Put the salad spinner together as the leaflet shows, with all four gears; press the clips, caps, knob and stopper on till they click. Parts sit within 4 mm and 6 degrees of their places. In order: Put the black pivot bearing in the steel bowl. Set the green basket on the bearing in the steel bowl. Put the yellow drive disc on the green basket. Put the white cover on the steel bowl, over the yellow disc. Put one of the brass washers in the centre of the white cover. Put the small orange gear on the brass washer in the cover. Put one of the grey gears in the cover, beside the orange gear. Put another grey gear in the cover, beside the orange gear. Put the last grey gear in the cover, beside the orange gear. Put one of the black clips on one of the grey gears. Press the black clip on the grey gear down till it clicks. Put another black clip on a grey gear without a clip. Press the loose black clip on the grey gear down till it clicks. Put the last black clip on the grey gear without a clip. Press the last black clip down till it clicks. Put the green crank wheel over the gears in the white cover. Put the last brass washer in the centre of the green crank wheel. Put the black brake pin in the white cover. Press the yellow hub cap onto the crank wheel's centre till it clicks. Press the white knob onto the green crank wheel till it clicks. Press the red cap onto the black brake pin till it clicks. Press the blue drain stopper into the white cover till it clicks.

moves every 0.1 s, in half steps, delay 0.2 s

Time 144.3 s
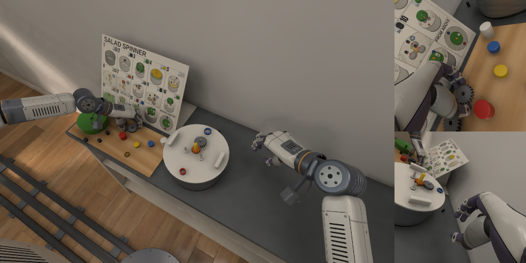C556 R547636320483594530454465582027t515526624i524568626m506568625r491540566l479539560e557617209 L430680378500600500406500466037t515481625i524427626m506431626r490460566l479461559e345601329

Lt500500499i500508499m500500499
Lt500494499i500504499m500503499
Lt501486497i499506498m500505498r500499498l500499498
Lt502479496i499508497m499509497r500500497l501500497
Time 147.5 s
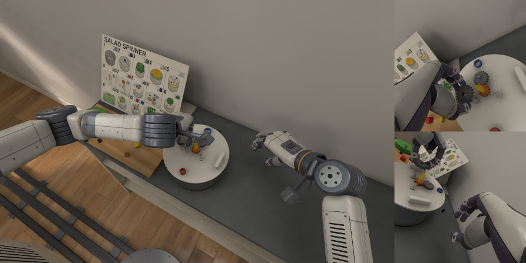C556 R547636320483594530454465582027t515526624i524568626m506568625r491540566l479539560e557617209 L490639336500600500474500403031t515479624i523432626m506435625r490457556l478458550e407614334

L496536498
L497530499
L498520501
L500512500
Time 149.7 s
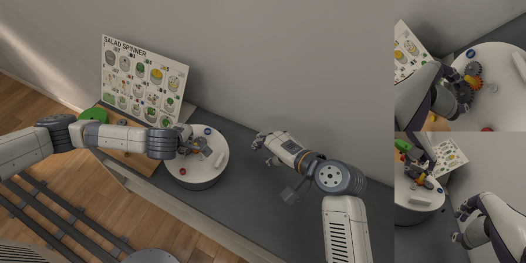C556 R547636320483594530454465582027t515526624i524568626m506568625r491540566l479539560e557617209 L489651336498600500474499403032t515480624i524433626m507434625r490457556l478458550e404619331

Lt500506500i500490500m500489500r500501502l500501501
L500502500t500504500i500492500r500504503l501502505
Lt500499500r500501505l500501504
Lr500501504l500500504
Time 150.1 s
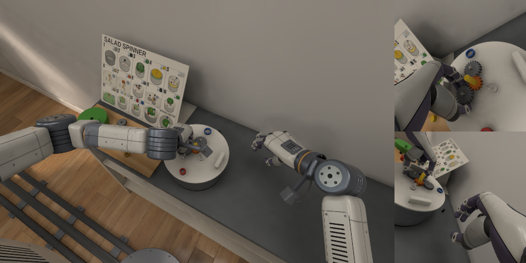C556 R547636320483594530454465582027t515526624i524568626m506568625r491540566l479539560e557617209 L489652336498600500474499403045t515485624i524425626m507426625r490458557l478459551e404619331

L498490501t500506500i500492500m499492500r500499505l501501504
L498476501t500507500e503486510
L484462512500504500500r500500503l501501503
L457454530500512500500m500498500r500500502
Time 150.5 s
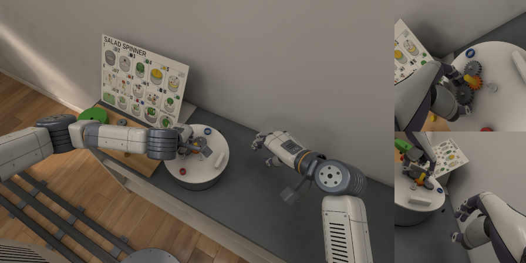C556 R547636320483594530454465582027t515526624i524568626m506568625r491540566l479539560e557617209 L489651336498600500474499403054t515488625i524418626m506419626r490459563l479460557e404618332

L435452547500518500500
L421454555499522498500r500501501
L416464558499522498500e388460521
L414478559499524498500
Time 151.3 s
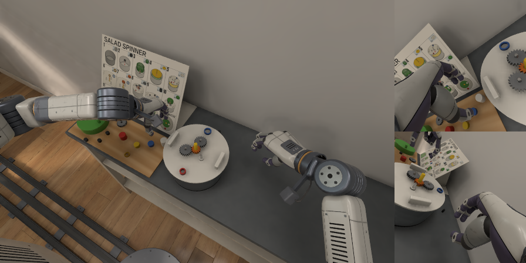C556 R547636320483594530454465582027t515526624i524568626m506568625r491540566l479539560e557617209 L463639354499600500451500413061t515491624i524415626m506415625r490460566l479461559e366606337

L419550556499522498500
L421550555499522498500
L421550555500520500500
L421550555502520499500e442464476
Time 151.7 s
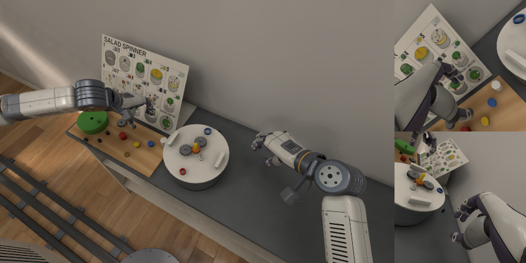C556 R547636320483594530454465582027t515526624i524568626m506568625r491540566l479539560e557617209 L446648365499600500437499422061t515491624i524415626m506415625r490460566l479461559e347600331

L423550554501522497500
L421550555499522498500
L421552555500522500500
L424554553502522499500
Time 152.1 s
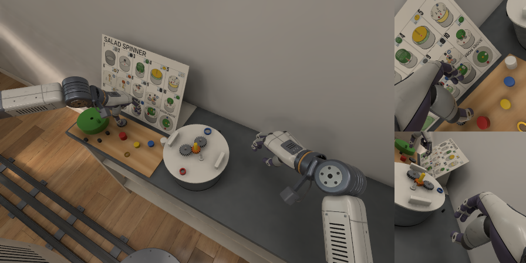C556 R547636320483594530454465582027t515526624i524568626m506568625r491540566l479539560e557617209 L431658377500600500426500432061t515491624i524415626m506415625r490460566l479461559e338594327

L439554542502516499500
L465550523500508500500
L490538506
L500520500
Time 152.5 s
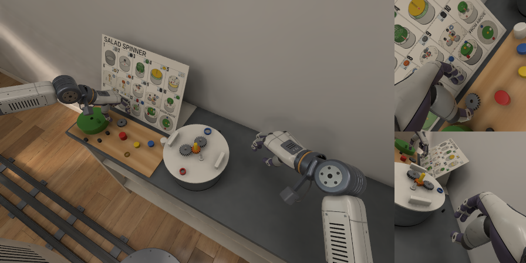C556 R547636320483594530454465582027t515526624i524568626m506568625r491540566l479539560e557617209 L417668386500600500418500442061t515491624i524415626m506415625r490460566l479461559e336594325

hold
hold
hold
L502520499t500495500i500504500m500505500
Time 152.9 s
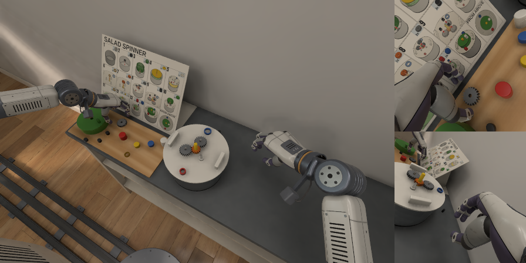C556 R547636320483594530454465582027t515526624i524568626m506568625r491540566l479539560e557617209 L417672386500600500418500443061t515491624i524415626m506415625r490460566l479461559e337595325

L502540499
L501544497t500495500i500504500m500505500
L500532500t500496500i500504500m500505500
L500518500t500496500i500505500m500505500
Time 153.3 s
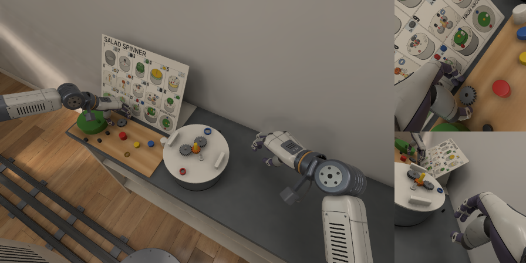C556 R547636320483594530454465582027t515526624i524568626m506568625r491540566l479539560e557617209 L417678386500600500418500443052t515487624i524419626m506420626r490460566l479461559e338598326

Lt500496500i500505500m500505500
Lt500496500i500506500m500505500
Lt500496500i500506500m500505500
Lt500496500i500506500m500505500
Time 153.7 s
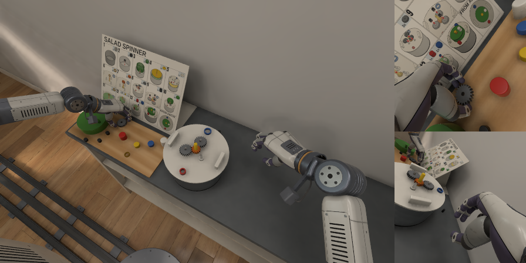C556 R547636320483594530454465582027t515526624i524568626m506568625r491540566l479539560e557617209 L417680386500600500418500443042t515482624i524424626m506426625r490460566l479461559e339599326

Lt500496500i500507500m500505500
Lt500495500i500507500m500505500
Lt500501500i500507500m500500499
Lt500496499i500504499m500502499
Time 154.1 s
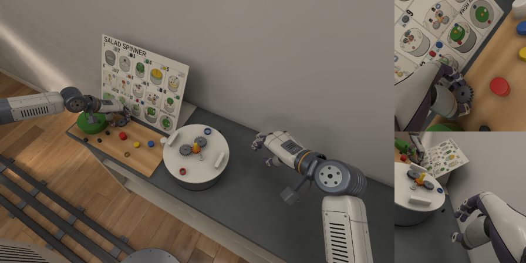C556 R547636320483594530454465582027t515526624i524568626m506568625r491540566l479539560e557617209 L417680386500600500418500443034t515479625i524431626m506431626r490460566l479461559e339599326

Lt501488498i499506498m500505498r500499498l500500499
Lt502481496i499508498m500508498r500500497l500500497
L497494499t502481495i498509497m500509497r500500497
L500482500t501481495i498510497r500500497l501499497
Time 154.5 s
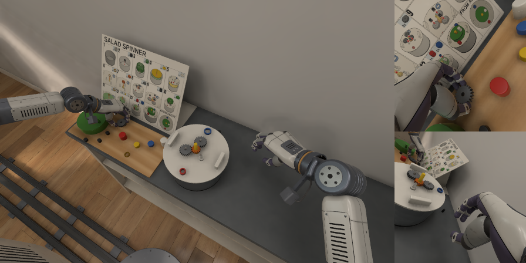C556 R547636320483594530454465582027t515526624i524568626m506568625r491540566l479539560e557617209 L417680386500600500418500443032t515478624i524432626m506431625r490460563l479461557e339599326

L513462495502504499500t501485497i499509498r500500497
L533444481502508499500t501487497i499507498m500507498r500500497l501499498
L550432466500512500500r500500497l500500498
L564426456498514501500l500500498
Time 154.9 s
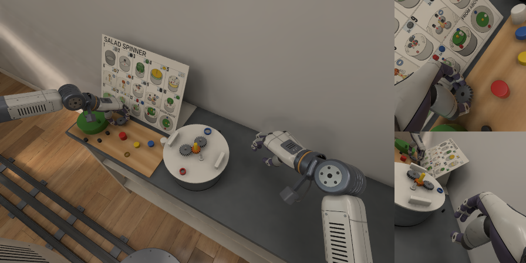C556 R547636321483594530454465582027t515526624i524568626m506568625r491540566l479539560e557617209 L419674384500600500417500445031t515478624i524432626m506431625r490460560l479460555e337597326

L571428452500516500500r500499497l500500498
L577432449500518500500e521492520
L579438449500518500500i499507499l500499498
L583442445498518501500r499499499
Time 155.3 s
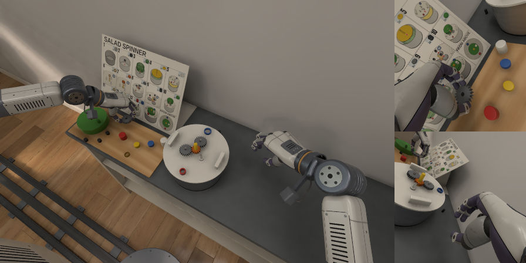C556 R547636320483594530454465582027t515526624i524568626m506568625r491540566l479539560e557617209 L433659375500600501411500454032t515479624i524432625m506431625r491459557l479460552e340594328

L587450443497518499500
L589454442499518498500r499498499l500499500
L590462441500518500500
L591468438500518500500
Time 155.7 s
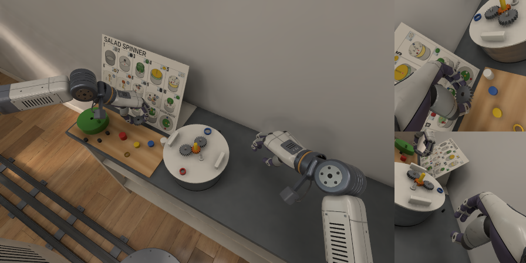C556 R547636320483594530454466582027t515526624i524568626m506568625r491540566l479539560e557617209 L450648364500600500406500466032t515478624i524432626m506431625r490458556l478459551e348597333

L595474436500518500500
L593476437500518500500e581512527
L593474437500518500500
L594474439499516498500
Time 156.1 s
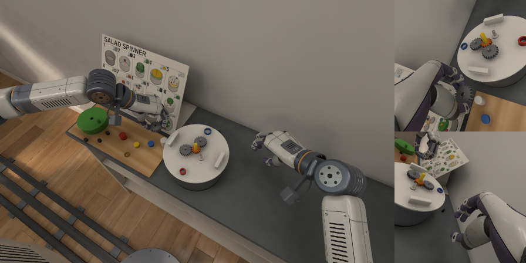C556 R547636320483594530454466582027t515526624i524568626m506568625r491540566l479539560e557617209 L469643351500600500403500478032t515478624i524432626m506431625r490457556l478458551e363600339

L593476437499516498500
L593476437500518500500
L591474438500518500500
L591474438500518500500
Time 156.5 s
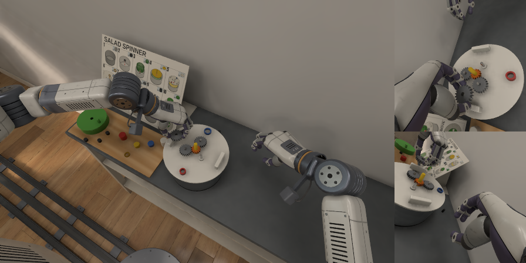C556 R547636320483594530454466582027t515526624i524568626m506568625r491540566l479539560e557617209 L488638338500600500401500489032t515478624i524432626m506431625r490457556l478458551e382602342

L578490448500514500500
L548516467500508500500
L520528486
L504518495
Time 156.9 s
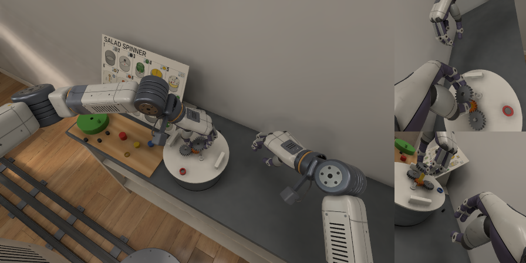C556 R547637320483594530454465582027t515526624i524568626m506568625r491540566l479539560e557617209 L503636328499600500400499499032t515478624i524432626m506431625r490457556l478458551e399603342

hold
L500500500
Le498492504
hold
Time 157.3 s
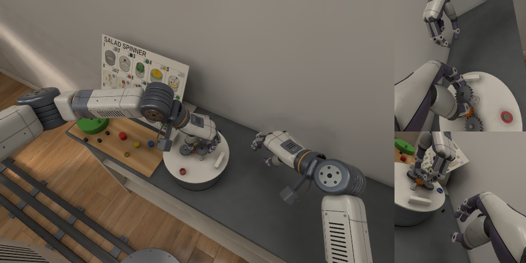C556 R547636321483594530454465582027t515526624i524568626m506568625r491540566l479539560e557617209 L503638328500600500400500499032t515478624i524432626m506431625r490457556l478458551e399604341

hold
L497512499501500497500
L496524500502500496500
L495536499502500496500
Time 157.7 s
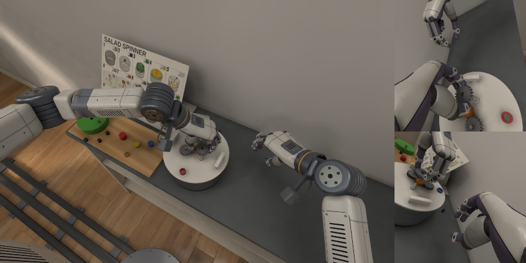C556 R547636320483594530454465582027t515526624i524568626m506568625r491540566l479539560e557617209 L504639328500600500400500499032t515478624i524432626m506431625r490457556l478458551e399603341

L497536499502500496500
L497530499
L500520500501500497500
L500514500
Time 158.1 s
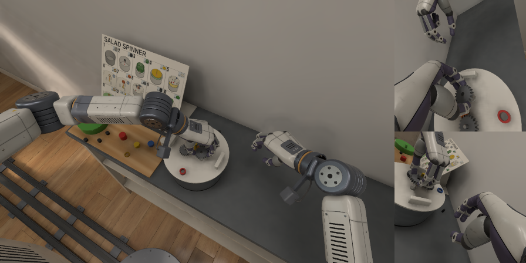C556 R547636320483594530454465582027t515526624i524568626m506568625r491540566l479539560e557617209 L503646328503600502400503499032t515478624i524432626m506431625r490457556l478458551e396607340

L500510500
hold
hold
hold
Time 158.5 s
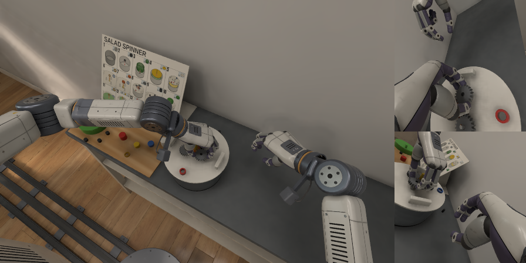C556 R547636320483594530454465582027t515526624i524568626m506568625r491540566l479539560e557617209 L503648328504600502400504499032t515479624i524432626m506432625r490457556l478458551e396608339

L500508500
L502516499
L502520499
L500518500
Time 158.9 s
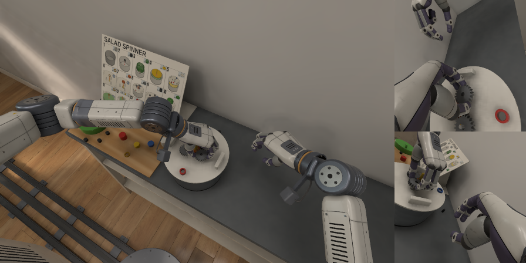C556 R547636320483594530454465582027t515526624i524568626m506568625r491540566l479539560e557617209 L503649328504600502400504499032t515479624i524432626m506432625r490457556l478458551e396609339

hold
L500504500
hold
hold
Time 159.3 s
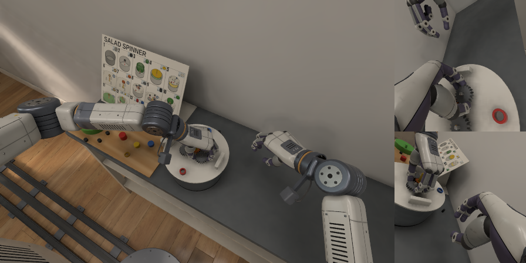C556 R547636320483594530454465582027t515526624i524568626m506568625r491540566l479539560e557617209 L503651327504600502400504499032t515479624i524432626m506432625r490457556l478458551e396610338

L500502500t501493499i500503499m500504499
Lt501500500i500501500m500501500
Lt500502500i500498500m500498500
Lt500504500i500496500m500496500
L500502500t500506500i499490500m500492500r500501502l500501501
Lt500505500r501503503l501502505
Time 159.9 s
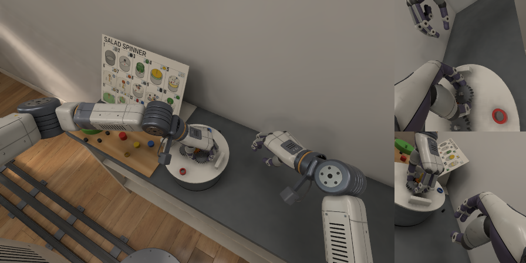C556 R547636320483594530454465582027t515526624i524568626m506568625r491540566l479539560e557617209 L503652327503600502400503499037t515481624i524430626m506429625r490457556l478458551e396610338

Lt500501500i500495500r500502506l500501503
L500488500t500498500i500500499m500499500r500501504l501501505
L500456500l500501504
L500438500r500500502
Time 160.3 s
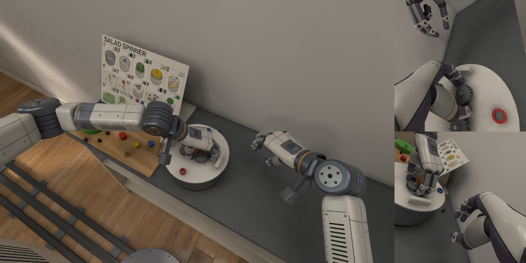C556 R547636320483594530454465582027t515526624i524568626m506568625r491540566l479539560e557617209 L503651327503600502400504499047t515485624i524423626m507423625r490460561l478460555e396610338

L500456500r500500502l500501502
Lr500500502l501500501
L500498500r500500502l501500501
Lr500500502
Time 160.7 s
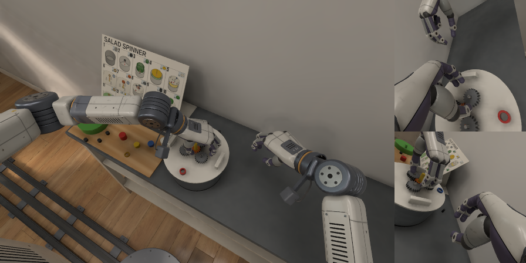C556 R547636320483594530454465582027t515526624i524568626m506568625r491540566l479539560e557617209 L503643327504600502400504499045t515483624i524423625m507423625r490460564l478461559e396607340

Lr500500502
Lt500502500i500497501m500503499
Lt500510501i498488502m499516490
Lt500520501i495479501m499528474
Lt500524499i494477498m500528457
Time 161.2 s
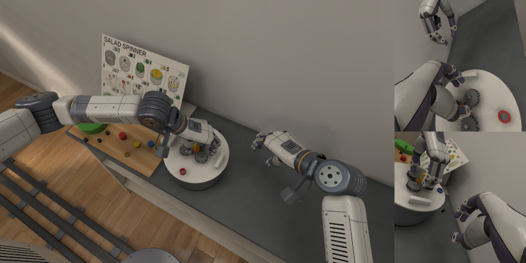C556 R547636320483594530454465582027t515526624i524568626m506568625r491540566l479539560e557617209 L503643327504600502400504499048t515486625i523418626m506429622r490460566l479461560e396607340

Lt500519498i494484497m503516464
Lm501503480
Lm499501492
Lm500500496
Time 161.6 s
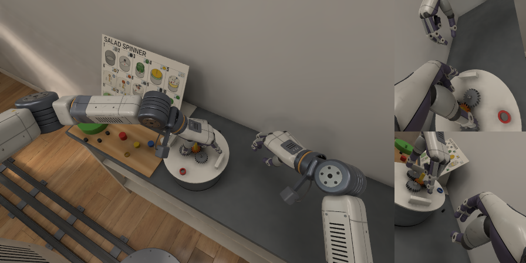C556 R547636320483594530454465582027t515526624i524568626m506568625r491540566l479539560e557617209 L503643327504600502400504499070t515511623i516396624m507456578r490460566l479461560e396607340

L498500501t500497501i500503501
L483494510t500488501i500512501m500500499
L461484520498496501500t500489501
L435472531498494501500t500488500i500511499
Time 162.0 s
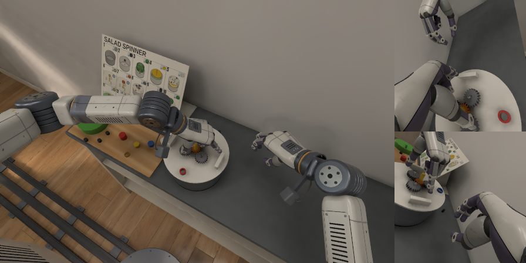C556 R547636320483594530454465582027t515526624i524568626m506568625r491540566l479539560e557617209 L502642328503600502400504499064t515508624i516401626m506456574r490460566l479461560e395606340

L415466538500492500500t499489500i499510500
L407470543500492500500t499487500i499512500
L403478545499490503500t500487500i500513500e403468501
L402488546499490503500t500489500i500510500
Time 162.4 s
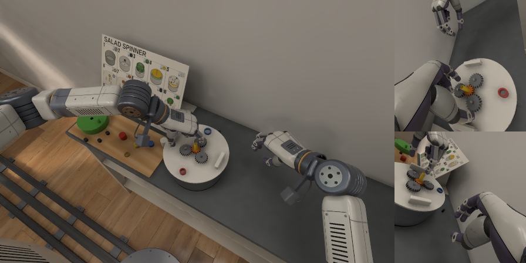C556 R547636320483594530454465582027t515526624i524568626m506568625r491540566l479539560e557617209 L487637335503600502400504494040t515492624i515417626m506457574r490460566l479461560e380603342

L403498545498490501500t500492500i500505500
L403512545498492501500t500499500i500504500
L404520546498492501500t500501500i500501500
L405534544499490503500t500498499i500504499
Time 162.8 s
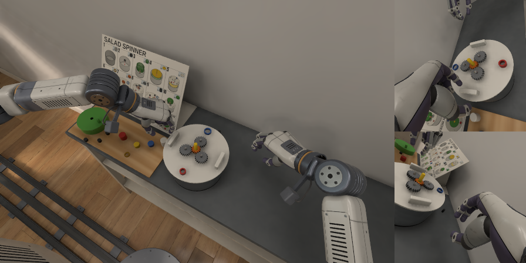C556 R547636320483594530454465582027t515526624i524568626m506568625r491540566l479539560e557617209 L467636344503600501401503487025t515481624i515426626m506457574r490460566l479461560e360597339

L408542544499490503500t501490498i501510498m500500498r500500498l500500498
L410546543498490501500t500498500i500499500m500500501r500500501l501500500
L411546542500492500500m500500501r500500501l500500501
L410546541500492500500r500500501l500500501
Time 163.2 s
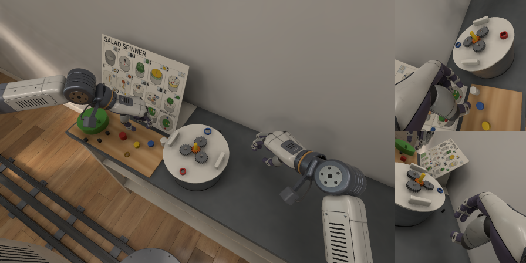C556 R547636320483594530454465582027t515526624i524568626m506568625r491540566l479539560e557617209 L448643353502600501402502481017t515476623i516432624m506457573r490460565l479461559e344593331

L410546541501490502500
L411548542499490503500
L411548542498492501500
L411546542500492500500
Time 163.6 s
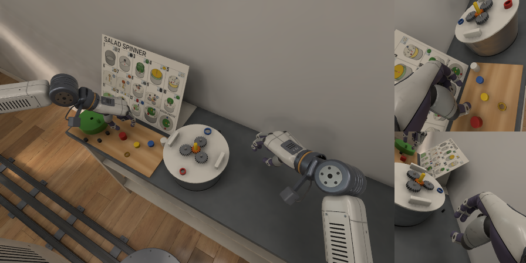C556 R547636320483594530454465582027t515526624i524568626m506568625r491540566l479539560e557617209 L430653361501600501403501475023t515480624i515427625m506457574r490460566l479461560e333589324

L409546542501490502500
L410550541501490502500
L416552539498492501500
L442552527498494501500
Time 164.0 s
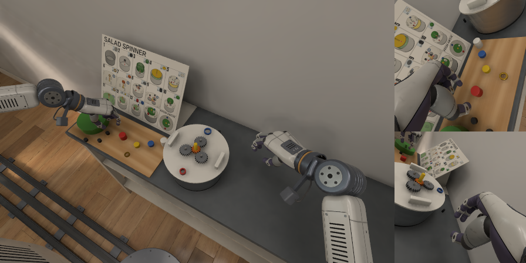C556 R547636320483594530454465582027t515526624i524568626m506568625r491540566l479539560e557617209 L412662370500600501405501469023t515480624i515427625m506457574r490460566l479461560e327585319

L471548514
L493534504e508508507
hold
hold
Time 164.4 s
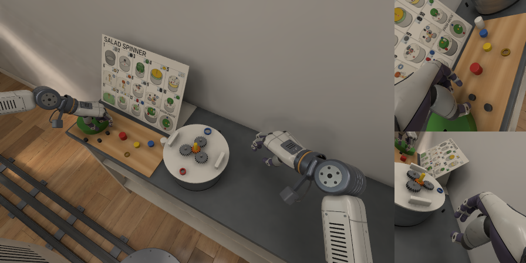C556 R547636321483594530454465582027t515526624i524568626m506568625r491540566l479539560e557617209 L404672373500600499406500466023t515480624i515427625m506457574r490460566l479461560e327587319

L499500498
hold
L500508500t501495500i500504500
L502526499
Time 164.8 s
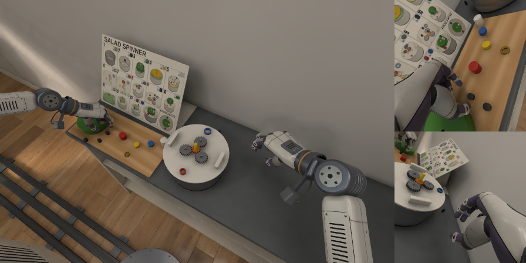C556 R547636320483594530454465582027t515526624i524568626m506568625r491540566l479539560e557617209 L404672373500600500406500466023t515480624i515427625m506457574r490460566l479461560e327586319

L502540499t500495500i500505500
L502540499t500496500i500505500
L500528500t500496500
Lt500496500i500505500
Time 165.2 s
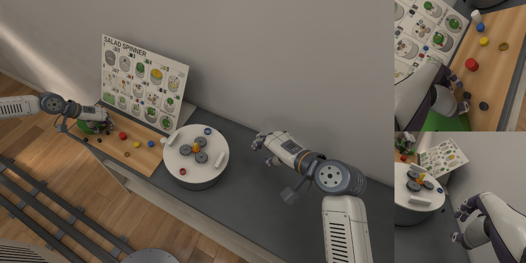C556 R547636320483594530454465582027t515526624i524568626m506568625r491540566l479539560e557617209 L404678373500600500406500466015t515474624i515432625m506457574r490460566l479461560e329590320

Lt500496500i500505500
Lt500496500i500505500
L500502500t499496500i500505500
Lt499496500i500505500
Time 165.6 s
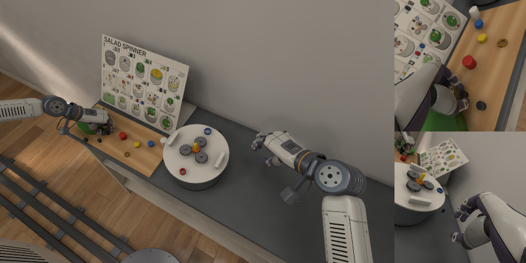C556 R547636320483594530454465582027t515526624i524568626m506568625r491540566l479539560e557617209 L404680373500600500406500466007t515469624i516438626m506457574r490460566l479461560e329590320

Lt500498500
Lt501496498i501505498m500500499r500500499
Lt502491497i502509496m500500497r500500497l500500497
Lt501487495i502512495l501500497
